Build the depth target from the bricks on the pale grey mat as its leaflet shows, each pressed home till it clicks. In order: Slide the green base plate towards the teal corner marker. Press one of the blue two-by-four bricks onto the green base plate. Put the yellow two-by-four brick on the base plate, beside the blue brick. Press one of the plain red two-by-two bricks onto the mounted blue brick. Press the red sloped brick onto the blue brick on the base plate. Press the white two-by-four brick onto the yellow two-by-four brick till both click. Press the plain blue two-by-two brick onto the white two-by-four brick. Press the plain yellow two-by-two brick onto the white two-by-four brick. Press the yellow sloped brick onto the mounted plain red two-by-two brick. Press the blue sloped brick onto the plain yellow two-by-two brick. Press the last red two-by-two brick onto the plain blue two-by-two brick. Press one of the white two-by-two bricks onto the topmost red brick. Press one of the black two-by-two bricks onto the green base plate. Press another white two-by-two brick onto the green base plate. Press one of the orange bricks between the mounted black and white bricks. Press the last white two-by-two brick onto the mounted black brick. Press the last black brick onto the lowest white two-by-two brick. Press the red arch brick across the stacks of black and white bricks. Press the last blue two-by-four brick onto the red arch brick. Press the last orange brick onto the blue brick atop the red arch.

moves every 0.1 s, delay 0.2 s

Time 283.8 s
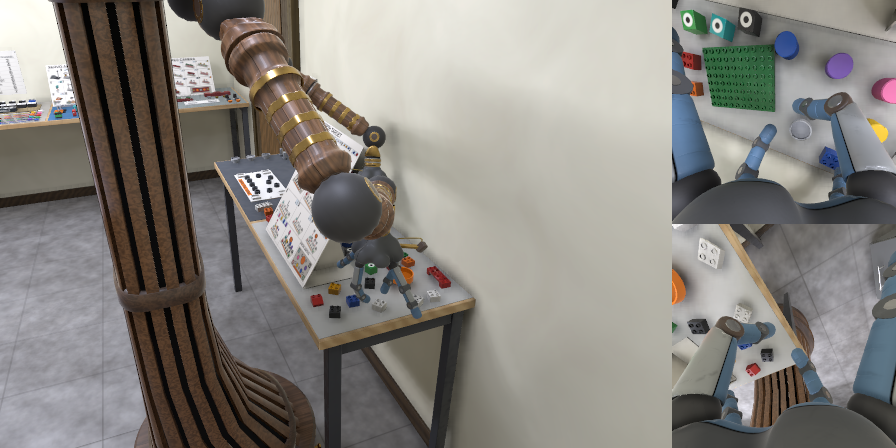C527 R527686521500600500421500438041t500469679i646500657m500530679r355500659e504580426 L531698656495594466401500515041t500530679i646500657m500470679r354500657e450573694

R499499500 L498503499
L497502498r501500501
L495501496
L493500493
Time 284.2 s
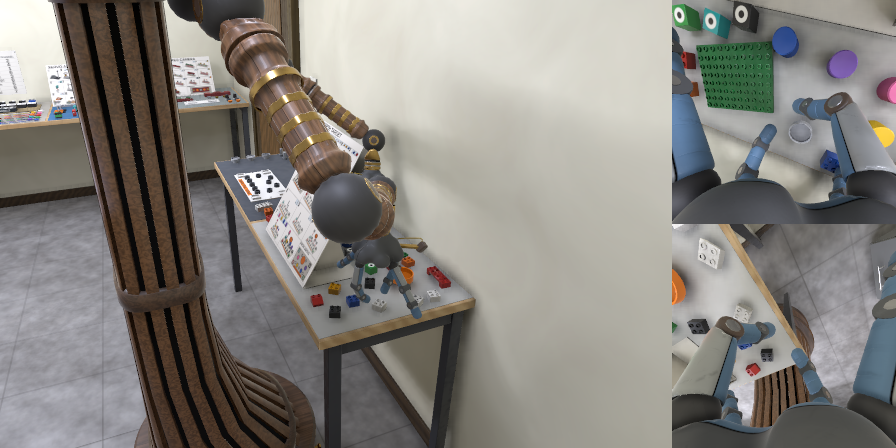C527 R527686521500600500421500438041t500469679i646500657m500530679r355500659e504580426 L531700655496594467401500515041t500530679i646500657m500470679r353500656e450573693

L491500489
L489500485r503501503
L488500484
L488500486r504501504
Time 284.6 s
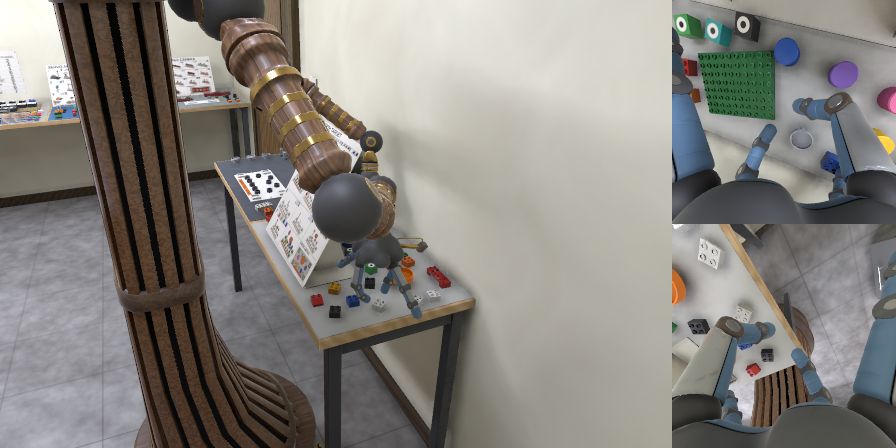C527 R527686521500600500421500438041t500469679i646500657m500530679r355500659e504580426 L528700651496594468401501515041t500530679i646500657m500470679r352500656e447573694

L490500488e499501500
L493500491r504500504
L495500494r502500502
L496500496r501500501
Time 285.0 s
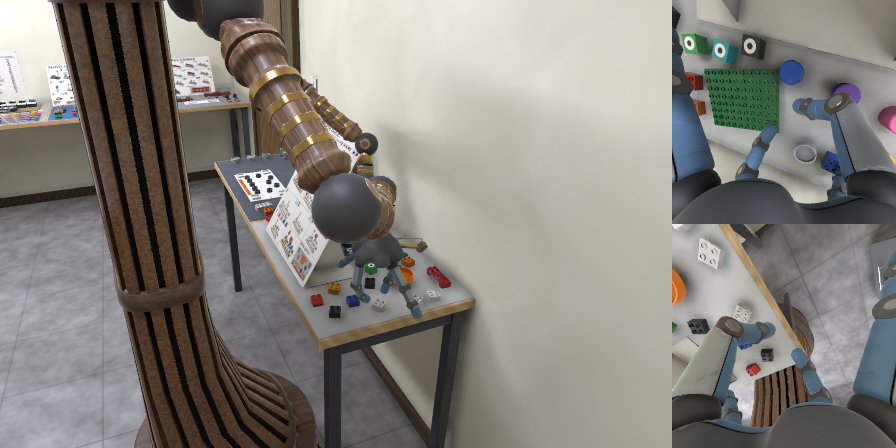C527 R527686521500600500421500438041t500469679i646500657m500530679r355500659e504580426 L524700646496595468401501515041t500530679i646500657m500470679r353500656e446573696

hold
hold
hold
L499492500
L499485503499499500500
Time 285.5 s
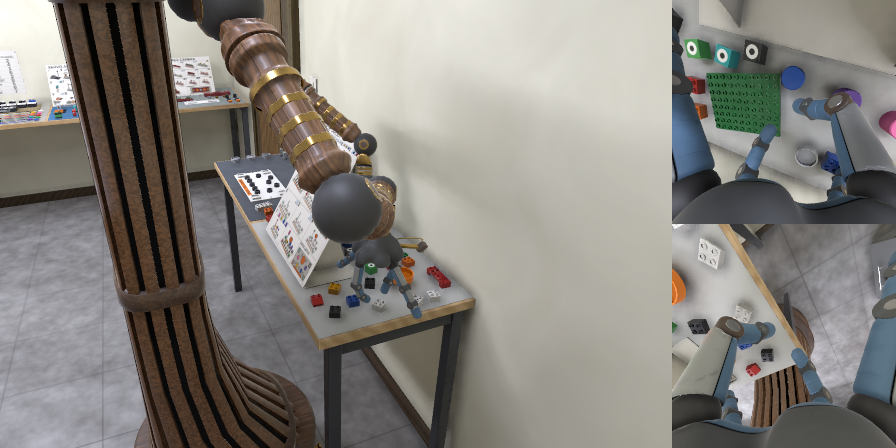C527 R527686521500600500421500438041t500469679i646500657m500530679r355500659e504580426 L523700645496594467401500515041t500530679i646500657m500470679r352500656e445573696

L501487516503494500500r502500502
L503494529508489500500r501500501
L505501539511485500500e501489506
L506505545513482500500e504490504
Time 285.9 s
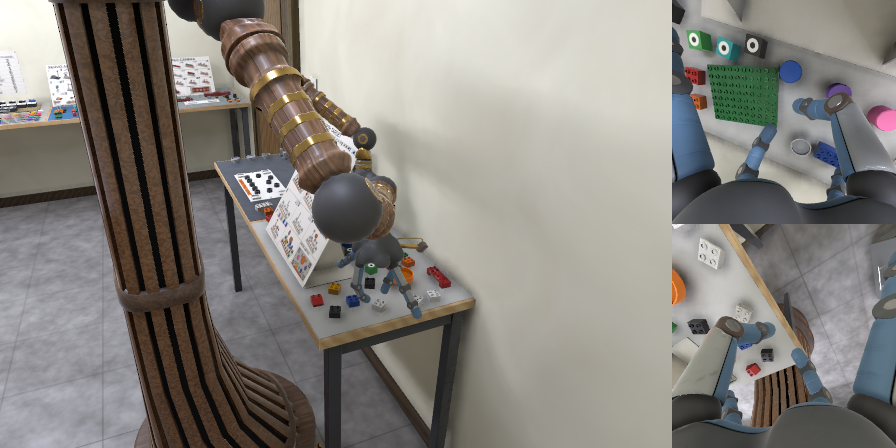C527 R527686521500600500421500438041t500469679i646500657m500530679r355500659e504580426 L524695652498596473400500506041t500530679i646500657m500470679r354500658e443569699

L506506544513483500500e506494501
L506506540512485501500e508497498
L505506533510487502500e510499496
L503504525508490501500e510500496
